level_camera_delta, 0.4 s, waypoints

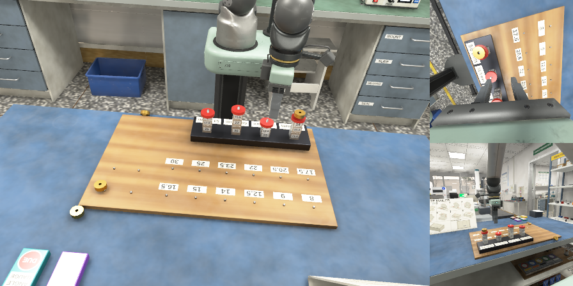R 164 432 643, 0 100 0, -22 0 -98, 42. Base. Camera 579, 3 65 76, 100 -5 0

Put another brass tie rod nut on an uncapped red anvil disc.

R408512465500444500500 B500500500
